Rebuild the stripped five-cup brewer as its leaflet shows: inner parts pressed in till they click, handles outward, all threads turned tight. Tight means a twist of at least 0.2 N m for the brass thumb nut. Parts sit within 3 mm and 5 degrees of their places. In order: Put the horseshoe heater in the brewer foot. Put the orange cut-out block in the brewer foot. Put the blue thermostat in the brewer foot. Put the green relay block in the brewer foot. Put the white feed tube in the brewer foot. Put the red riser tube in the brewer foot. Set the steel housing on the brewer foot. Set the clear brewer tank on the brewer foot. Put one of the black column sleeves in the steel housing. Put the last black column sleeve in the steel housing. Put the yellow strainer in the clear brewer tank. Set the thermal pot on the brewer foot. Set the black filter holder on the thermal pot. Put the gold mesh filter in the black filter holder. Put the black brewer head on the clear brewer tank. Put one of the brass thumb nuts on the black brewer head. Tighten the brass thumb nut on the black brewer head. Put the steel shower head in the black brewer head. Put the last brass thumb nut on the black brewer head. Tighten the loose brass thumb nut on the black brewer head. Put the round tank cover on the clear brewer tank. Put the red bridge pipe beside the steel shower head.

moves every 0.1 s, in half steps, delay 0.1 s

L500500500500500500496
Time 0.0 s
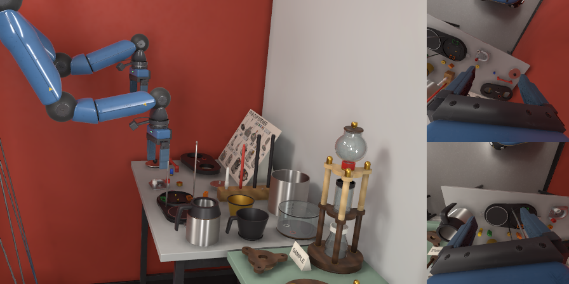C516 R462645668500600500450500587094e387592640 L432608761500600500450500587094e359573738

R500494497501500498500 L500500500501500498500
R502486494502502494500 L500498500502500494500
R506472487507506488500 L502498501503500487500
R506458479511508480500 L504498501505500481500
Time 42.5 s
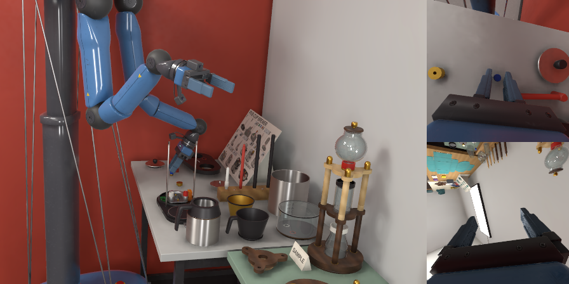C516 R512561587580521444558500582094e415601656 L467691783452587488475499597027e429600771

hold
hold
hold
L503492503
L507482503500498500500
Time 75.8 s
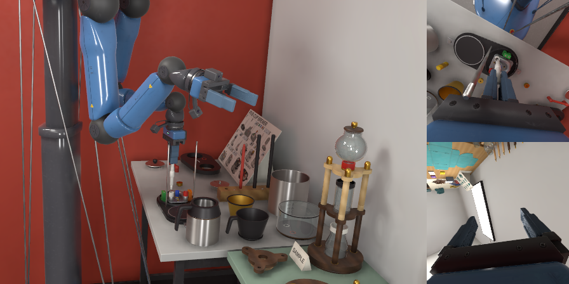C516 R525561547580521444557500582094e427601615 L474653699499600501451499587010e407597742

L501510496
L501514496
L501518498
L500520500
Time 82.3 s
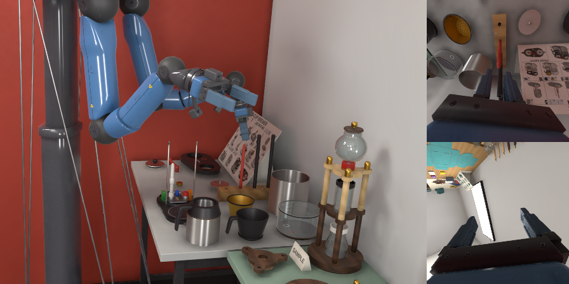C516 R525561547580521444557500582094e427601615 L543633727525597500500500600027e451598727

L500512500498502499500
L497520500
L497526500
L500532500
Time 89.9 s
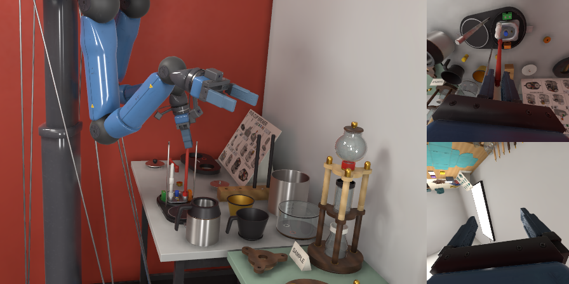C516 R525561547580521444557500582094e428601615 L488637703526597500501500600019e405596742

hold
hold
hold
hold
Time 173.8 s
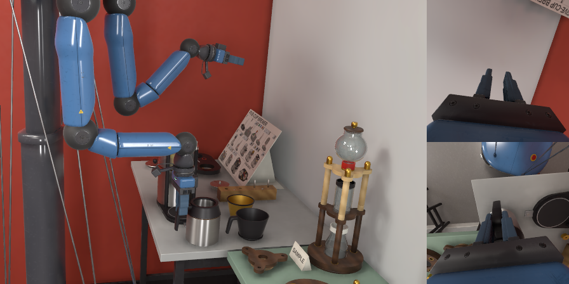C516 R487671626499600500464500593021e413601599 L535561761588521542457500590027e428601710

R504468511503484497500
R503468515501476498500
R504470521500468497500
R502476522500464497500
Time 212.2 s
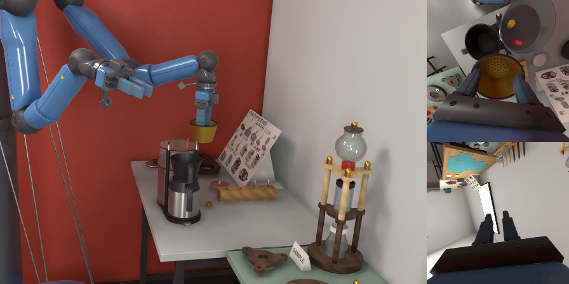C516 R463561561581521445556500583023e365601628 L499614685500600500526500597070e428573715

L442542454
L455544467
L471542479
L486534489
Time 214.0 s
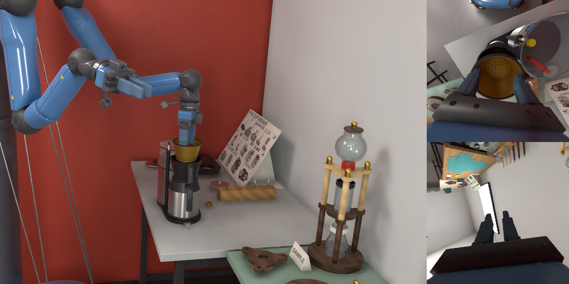C516 R463561561581521445556500583023e365601628 L487629676499600500526500597070e417581713

L500538500
L500542500
L500540500
L499540502
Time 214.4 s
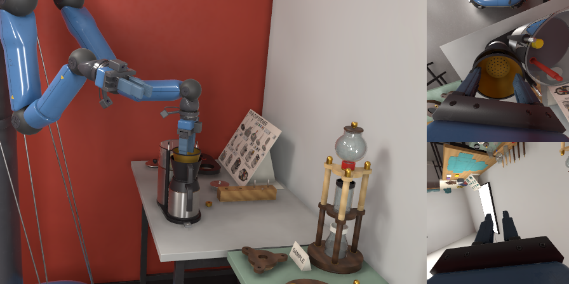C516 R463561560581521445556500583023e365601628 L487638675499600501527500596070e417581713

L499536502
L500526500
L500516500
L498508499
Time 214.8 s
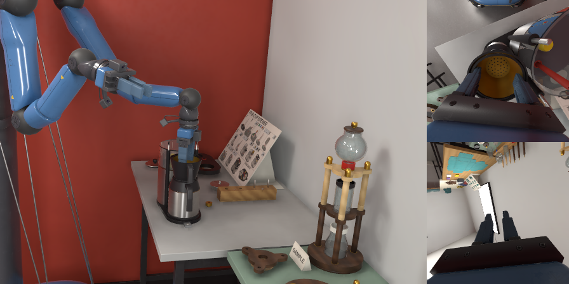C516 R463561561581521445556500583023e365601628 L487645675499600500526500596070e417581713

hold
hold
hold
L499500502
L500498500500500503497
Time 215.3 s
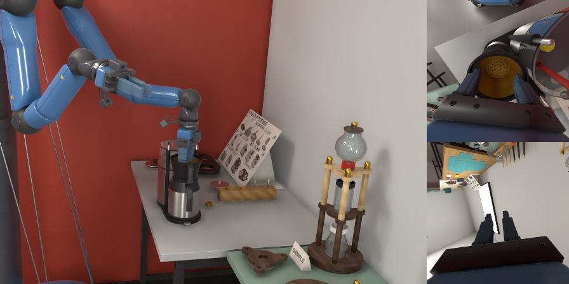C516 R463561561581521445556500583023e365601628 L487646675499600500526500596070e417581713

L500496500
L500496500500500500497
L500498500500500500497
hold
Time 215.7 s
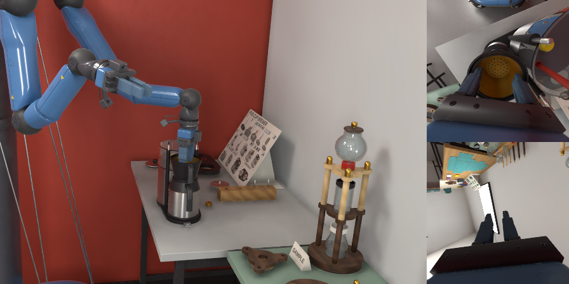C516 R463561560581521445556500583023e365601628 L487645675498600500526500596067e417581713

hold
hold
L500500500500500500497
L500500500500500500497
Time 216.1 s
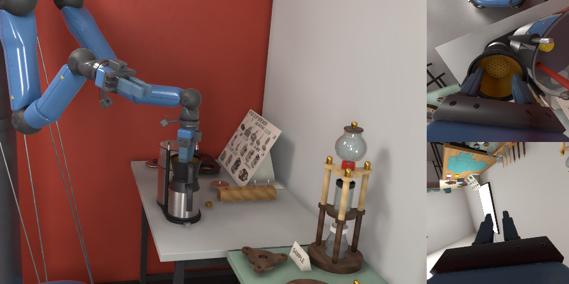C516 R463561560581521445556500583023e365601628 L487645675498600500526500596061e418581713

L499498502500500500497
hold
hold
L500500500
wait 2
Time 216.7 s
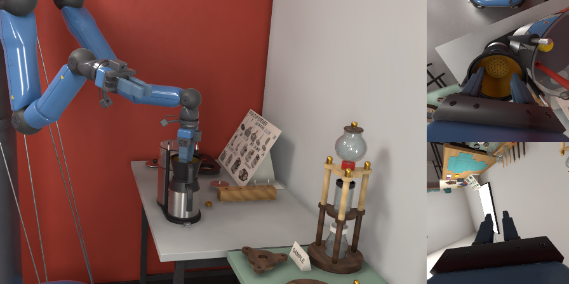C516 R463561561581521445556500583023e365601628 L487645675498600500526500596058e418581713

L500490500
L500480500
L497464503
L497450510500498497500
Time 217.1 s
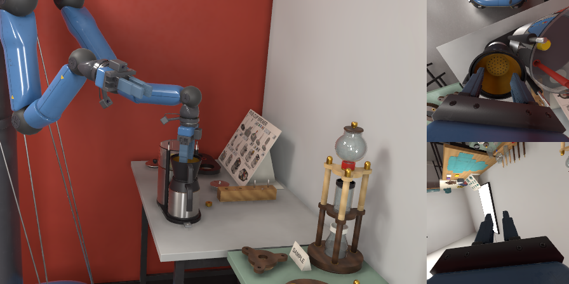C516 R463561560581521445556500583023e365601628 L487642675498600500526500596058e418581713

L496440525498496496500
L492436542497492495500
L487438561498490493500
L486444578498488490536
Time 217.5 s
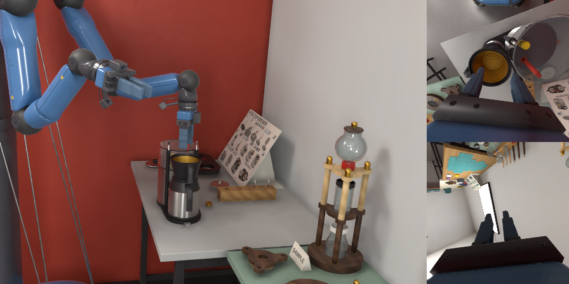C516 R463562560581521445556500583023e365601628 L486629682502600498522501598058e414584716

L484458590497486488500
L482472596499484489500
L481490600499484489500
L481504603499484489500
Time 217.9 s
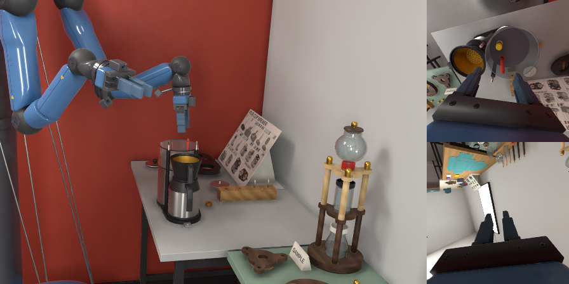C516 R463561561581521445556500583023e365601628 L482620702511599497512502599077e406591726

L483520601499484489500
L484530597499486489500
L486538584499488489500
L488538570500488490500
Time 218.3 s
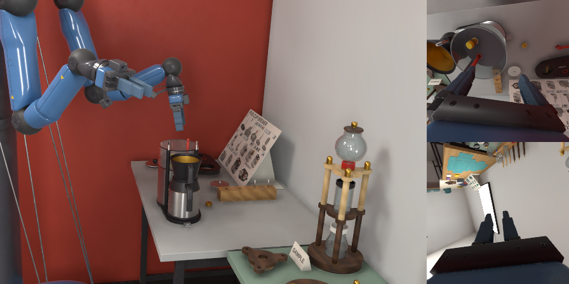C516 R463561561581521445556500583023e365601628 L479624722519598497502503600094e394597735

L490530548501492493500
L495518529501494496500
L498508512
L500502503
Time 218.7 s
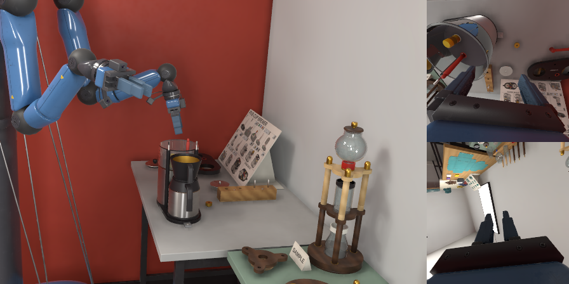C516 R463561561581521445556500583023e365601628 L477631733525597498495503600094e386599739

hold
hold
hold
B504503500
B510508500
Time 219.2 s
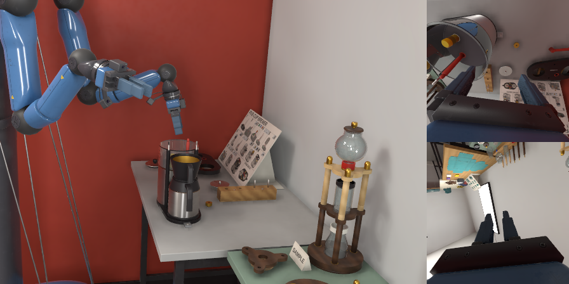C516 R463561560581521445556500583023e365601628 L477631733525597498495503600094e386599739

B517514500
B523518501
B529522501
B532525501
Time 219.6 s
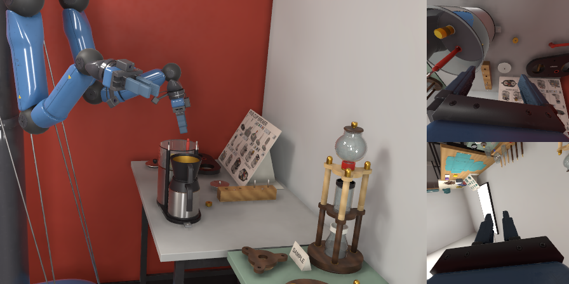C516 R469561565581521445556500583023e373601632 L483631738525597499495503600094e393599743

B533527501
B533527501
B532526501
B530524501
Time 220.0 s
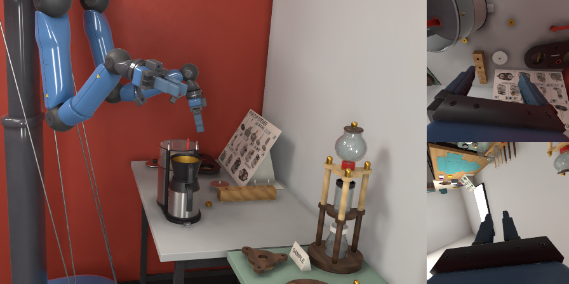C516 R487562576581521445556500583023e388601643 L500631749525597498494503600094e409599754

B526520500
B521516500
B514512500
B507506501
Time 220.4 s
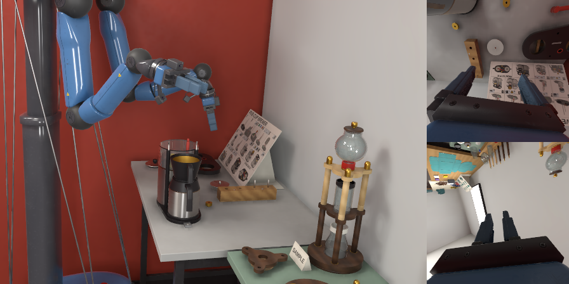C516 R500561585581521445556500583023e401601651 L512632758525597498494503600094e421599762

hold
hold
hold
hold
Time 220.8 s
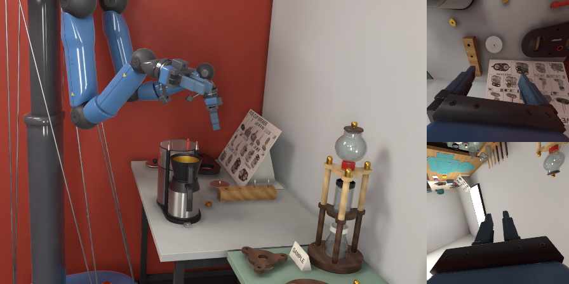C516 R501561587581521445556500583023e403601653 L513631760525597499494503600094e423599764

hold
hold
hold
hold
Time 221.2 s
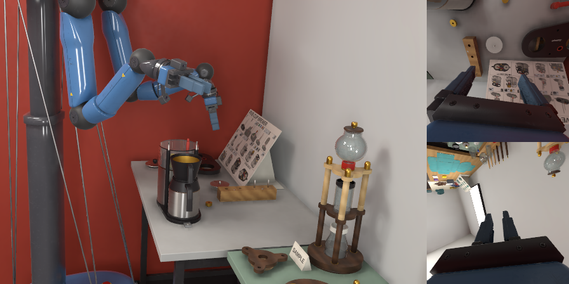C516 R501561586581521445556500583023e403601653 L513631759525597499494503600094e423599764

hold
hold
L498506509500498500500
L497518520500496503500
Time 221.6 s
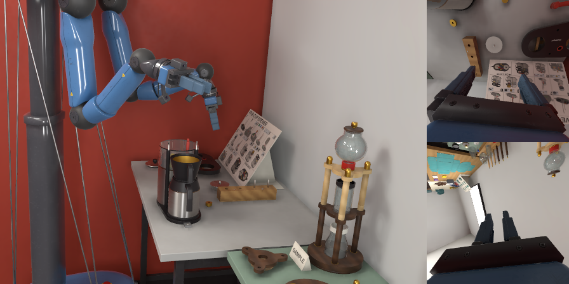C516 R501561586581521445556500583023e403601653 L513631759525597499494503600094e423599764

L491534537501494506500
L487546551499492507500
L484556564499490507500
L481564572501490508500
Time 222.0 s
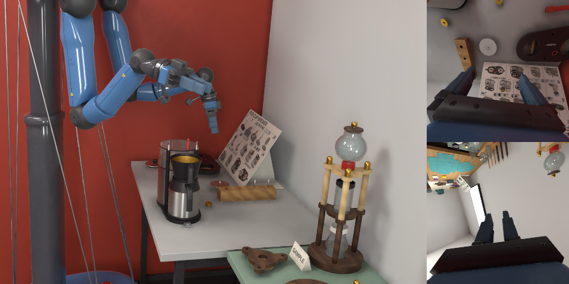C516 R501561586581521445556500583023e403601653 L512638767522598500490503599094e421599765

L480568576501488508500
L483566576501488508500
L484566574500488510500
L484566574500488510500
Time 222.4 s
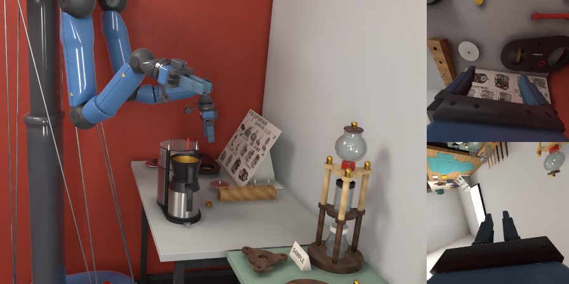C516 R501561586581521446556500583023e403601653 L508653783515599501481502598094e420599768

L481566575501488508500
L481566575499488507500
L481566575498488509500
L482564573500488510500
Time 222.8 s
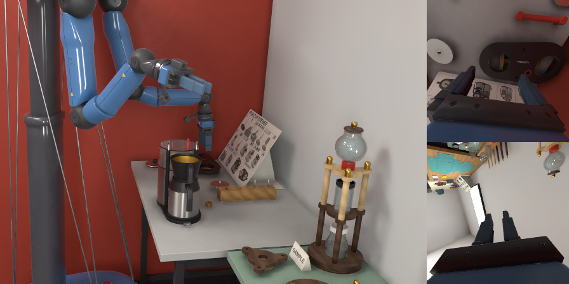C516 R501561586581521446556500583023e403601653 L504668800508600501472501596094e425598772

L483558566501490508500
L486548556499492507500
L490534538499494504500
L494520523500496503500
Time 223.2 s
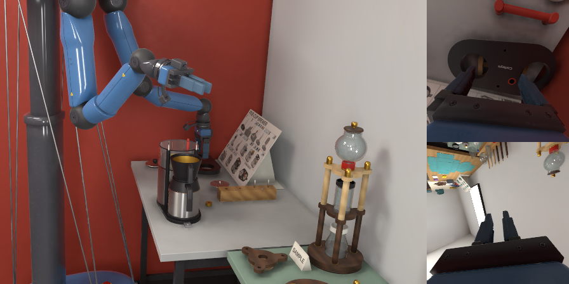C516 R501561587581521446556500583023e403601653 L501680813502600500465500594094e433595780

L496508512
hold
hold
hold
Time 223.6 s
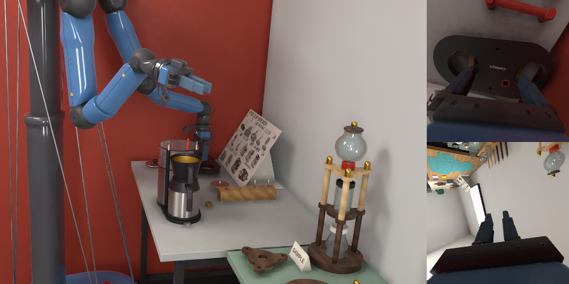C516 R501561586581521445556500583023e403601653 L500684818500600500463500593094e435593782

L501506498
L503512500
L503518500
L503522500
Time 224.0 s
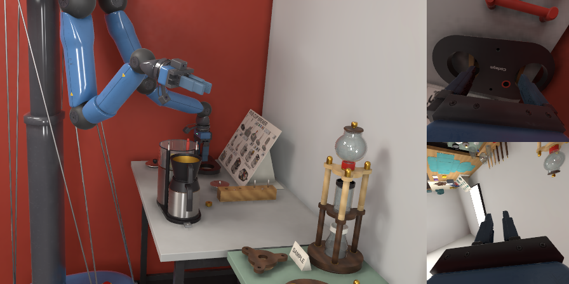C516 R501561586581521445556500583023e403601653 L500685818500600500463500593094e436593783

L501522498
L500520500
L500518500
L500516500
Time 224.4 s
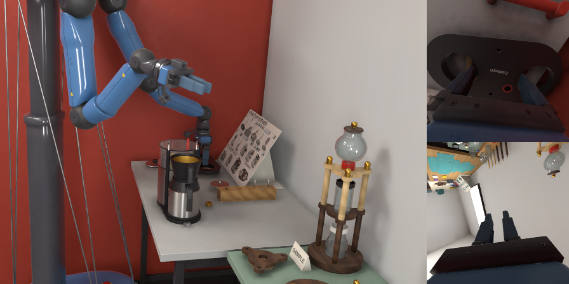C516 R501561586581521445556500583023e403601653 L500690817500600500463500593094e439591784

L500512500
L500508500
hold
hold
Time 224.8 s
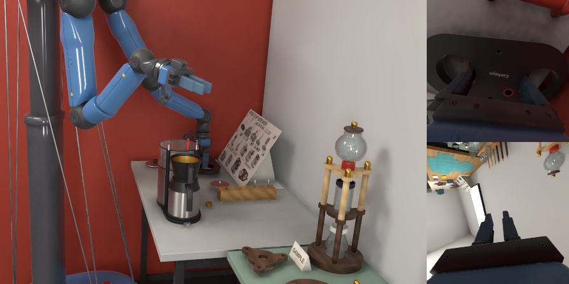C516 R501561586581521445556500583023e403601653 L500693818500600500463500593094e442590786

L499500502498498499460
L499500502498498499460
L500498500500500500460
hold
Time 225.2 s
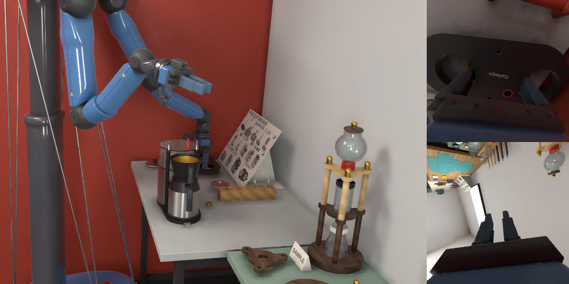C516 R501561586581521445556500583023e403601653 L500693818500600499462501592094e442590786

L500500500500500500490
L500500500500500500490
L500500500500500500490
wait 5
L501490498
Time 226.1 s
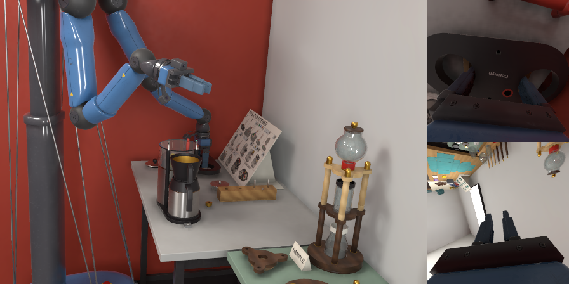C516 R501561586581521445556500583023e403601653 L500693818500600499462501593090e442590786

L502480494
L502466481
L504454463500502500500
L511448442
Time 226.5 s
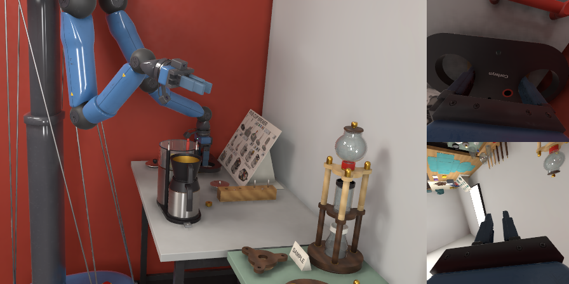C516 R501561587581521445556500583023e403601653 L501689816500600499462501593090e438592783

L514446424500502500500
L518448414500504500500
L520450408
L519452405500502500500
